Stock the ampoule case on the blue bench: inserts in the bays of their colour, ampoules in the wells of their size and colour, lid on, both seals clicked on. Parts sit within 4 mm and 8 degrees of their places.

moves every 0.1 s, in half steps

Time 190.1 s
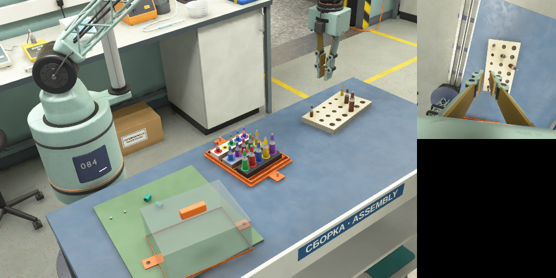C534 R589690631498600499567501426019e486553616

R590502558
R585508554502498496500
R568518542
R542530524
R517528510
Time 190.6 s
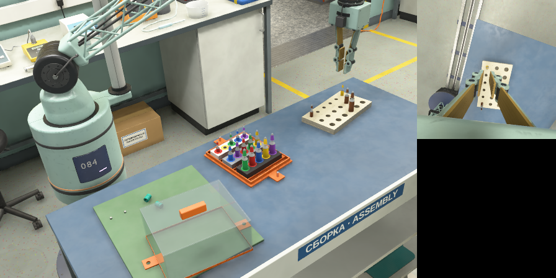C534 R607693644498600499569501427019e498574623

R507522502
R503512500
hold
hold
hold
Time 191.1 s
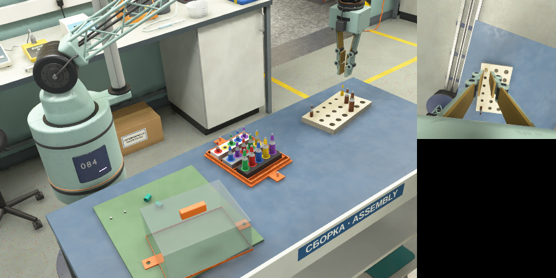C534 R608696644500600500569500427019e498575623

hold
hold
R500516500
R500538500
R500566500
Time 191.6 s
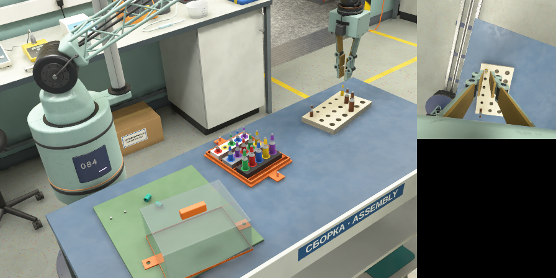C534 R608702644499600500569500427019e499576623

R499576498
R497570500
R500554500
R500528500
R500516500
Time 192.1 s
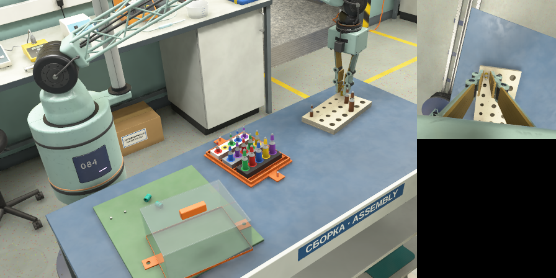C534 R608716644499600500569500427019e502583624

hold
R500502500
hold
R500500500500500500490
hold
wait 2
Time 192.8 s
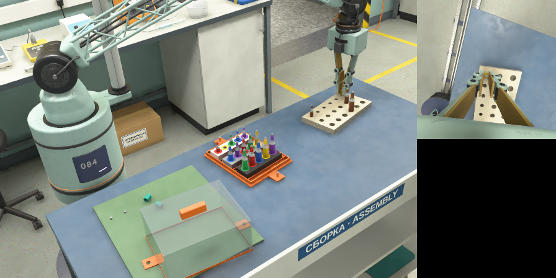C534 R608716644500600500569500427014e502584624

hold
hold
R500500500500500500497
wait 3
R500482500
R498462497
R482446489
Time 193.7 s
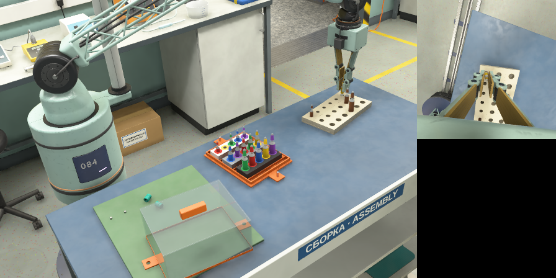C534 R607711644500600500569500427011e501581624

R463444477
R440448460
R424460447500502500500
R412472441
R410478442500502503500
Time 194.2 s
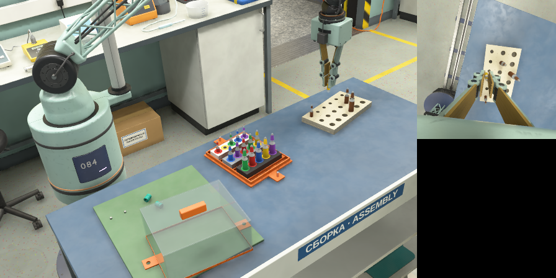C534 R589701631502600500568499427011e489557617

R409484440
R409486440
R409486440499502506500
R409488438
R410490439498502504500
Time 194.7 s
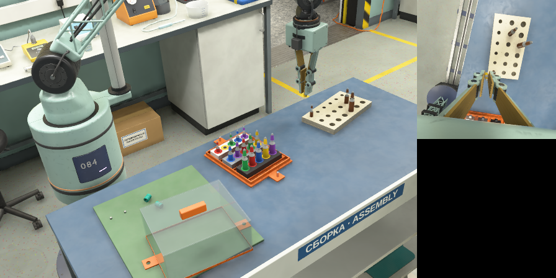C534 R564697615502600501567499426011e474538607

R409488440498502504500
R409486440
R410488439498502507500
R409490438
R410488439499502506500
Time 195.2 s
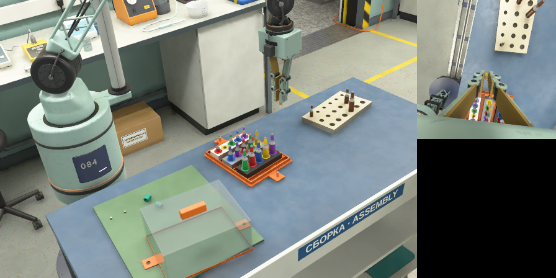C534 R542694600502600500566499425011e460524598

R410488439
R410488439498502504500
R410490439
R409488438498502504500
R410492439
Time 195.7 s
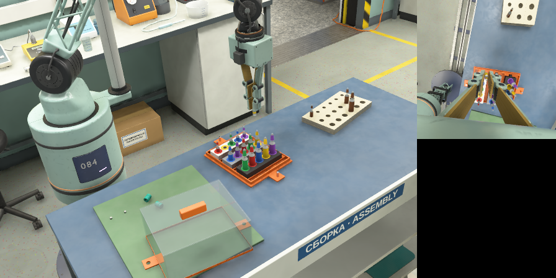C534 R518691584502600501564499423011e445513589

R416496443
R445500463
R479500485
hold
R503500500498502504500
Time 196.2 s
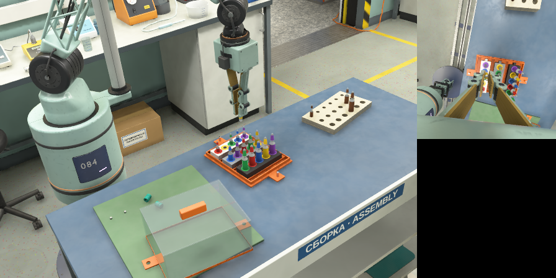C534 R506690575501600500564500423011e438509585

hold
hold
R490512493
R474522482498500501500
R451526464
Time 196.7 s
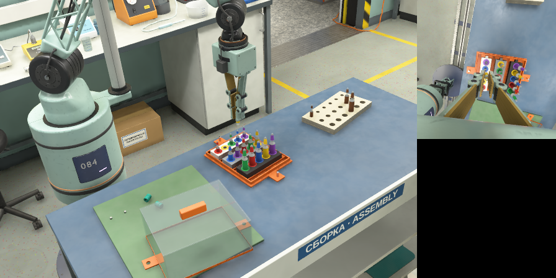C534 R503693574500600500563500423011e439510584

R435526456
R440532460
R460540472
R480546487
R494546495
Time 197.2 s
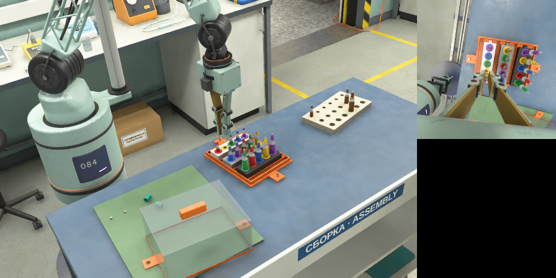C534 R491704565500600500563500423011e441512577

R498536501
R498518501
R500506500
hold
R500500500
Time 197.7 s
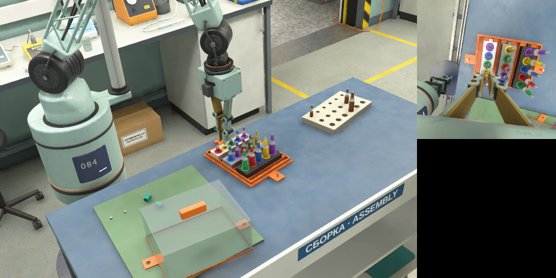C534 R491708565500600499563500423011e446515576

hold
hold
hold
R498504501
R497508500
R497512500
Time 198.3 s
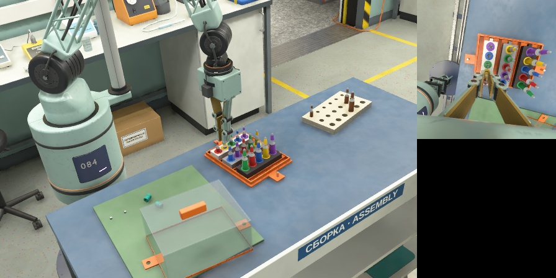C534 R490709565500600499563500423011e446515576

R500512500
R501512502
R500510500
R500512500
R500512500
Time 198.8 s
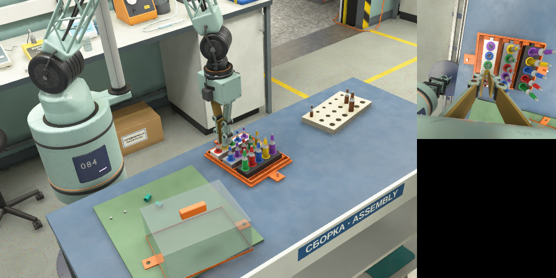C534 R490712565500600499563500423011e449517575

R500512500
R500510500
R500510500
R502510499
hold
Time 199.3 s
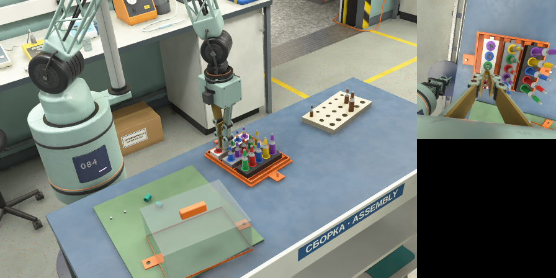C534 R491715565500600499563500423011e452519575

R500502500
hold
hold
R500500500500502500508
hold
hold
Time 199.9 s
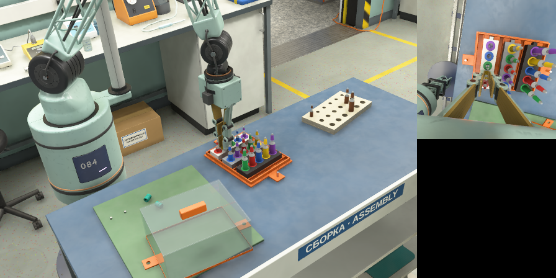C534 R491715565500600499563500422019e452519574

hold
hold
hold
R500496500
R500482500
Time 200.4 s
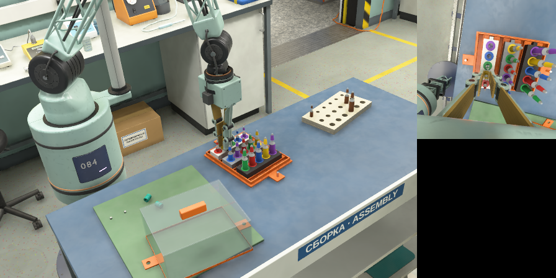C534 R491715565500600499563500422019e452519575

R500462500
R504438492
R510420480500502500531
R524420458501504502500
R537432438501506502500
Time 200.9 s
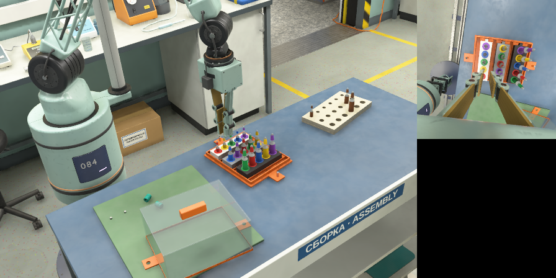C534 R493698561500600499562499421020e438510575

R546448421501508502500
R547458416498510501500
R549468412498510501500
R552474409497510500500
R553478406497512500500
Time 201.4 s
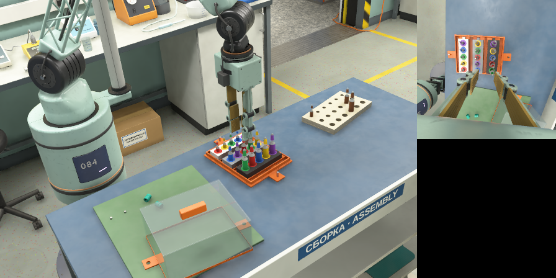C534 R506686538499600501555501416050e436511565

R552482409497512500500
R554482408496510498500
R551484408496510498500
R552488409496510498500
R549494412496510498500
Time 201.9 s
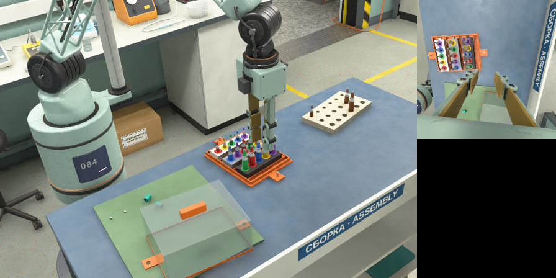C534 R520681514499600501546502411050e442518553

R541500428496508498500
R528508447496506498500
R519514471
R507512490
R502508496
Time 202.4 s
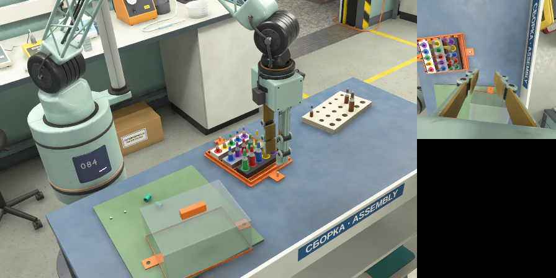C534 R527683502499600500542501409050e447524546

hold
hold
hold
B500497500
B500489500
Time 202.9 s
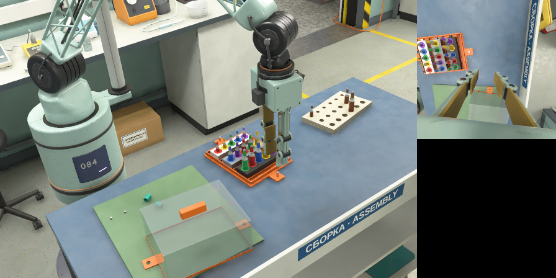C534 R527683502500600499542500409050e447524546

B500478500
B500467500
B500457500
B500449500
B500443500
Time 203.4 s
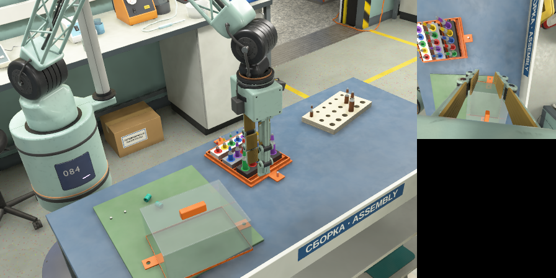C534 R513683493499600499542500409050e431524536

B500440501
B500438501
B500439500
B500442500
B500448500
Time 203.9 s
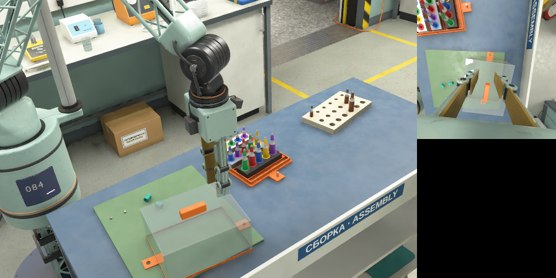C534 R483683473500600500542500409050e404524518

R501500502 B500455501
B500463500
B500474500
B500485500
hold
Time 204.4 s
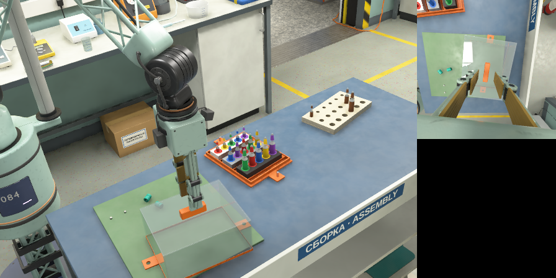C534 R469683464500600500543500410050e389523508

hold
hold
hold
hold
hold
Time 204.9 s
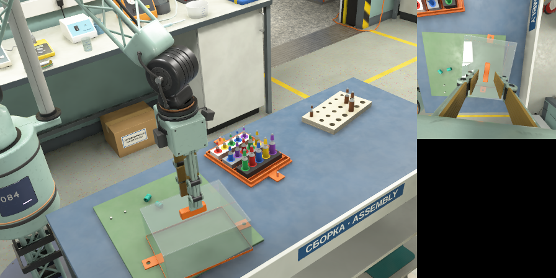C534 R469683464500600499543500410050e389524508

R500516500500500500494
R500534500
R502546499
R503544500
R501532502
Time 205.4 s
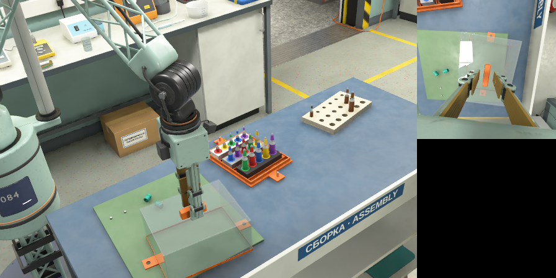C534 R469693464499600500543500410044e393527506

R500516500
R500502500
R500502500
hold
R500500500502500499466
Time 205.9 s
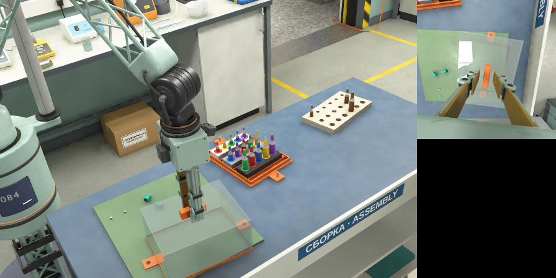C534 R469694464500600499543500410044e394528506

hold
hold
hold
hold
hold
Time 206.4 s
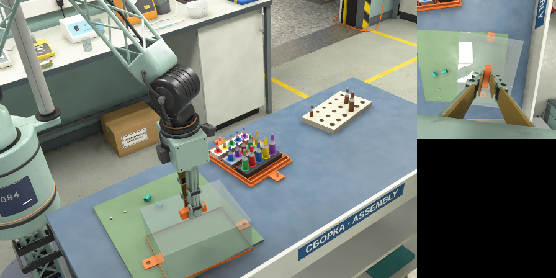C534 R469694464500600500543500410018e394528505

hold
hold
R500500500500500500492
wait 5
R500482500
R501460502
R504428509500496500500
R510406520499488498500
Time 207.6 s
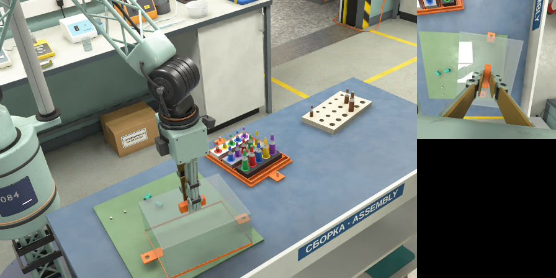C534 R470686465500600500544500410018e390525508

R517404540498478501500
R525416561500468500500
R535438578500458500500
R538452589500450500500
R543470595502448499500
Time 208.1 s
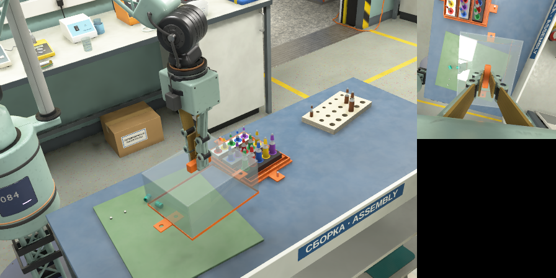C534 R477666482500600499571499430018e386517521

R542482598502448499500
R542490598503446500500
R542492601503446500500
R543496600502446499500
R543496600503446498500
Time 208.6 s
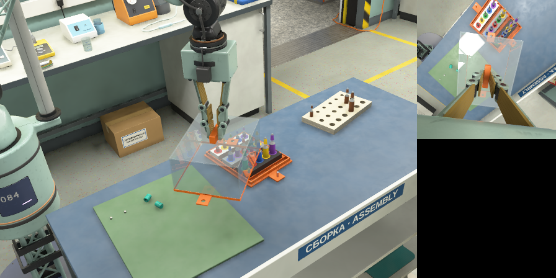C534 R487664506499600499595501469018e391518535

R542492598503446498500
R542492598502446499500
R542494601502446499500
R543496600502446499500
R543500600504446499500
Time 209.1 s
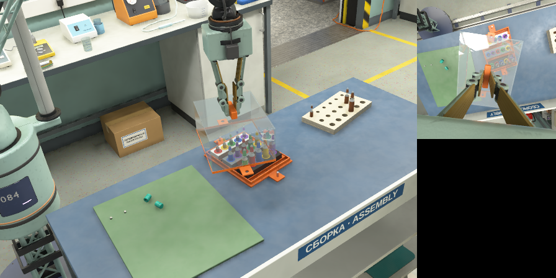C534 R498663533499600498598501522018e398521548

R542502598504448499500
R539508588503452498500
R530518572502462499500
R519530543503478498500
R509546518503490498500
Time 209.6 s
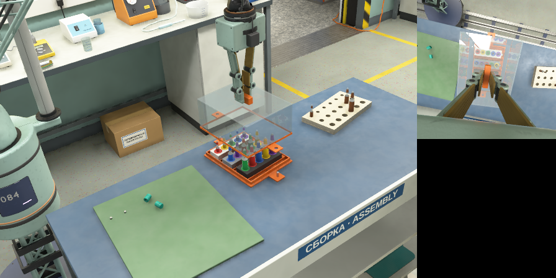C534 R509667557499600499578502562018e405527558

R500568500
R498582497
R498574497
R499552498
R500526500
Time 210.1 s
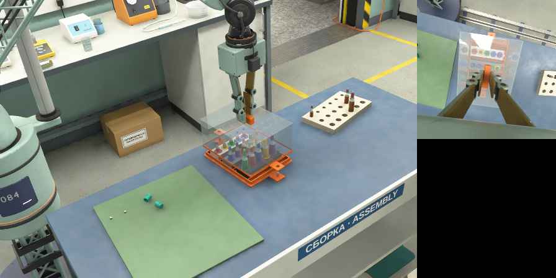C534 R509685557500600500577500563018e412533558

R500514500
R499504498
hold
hold
hold
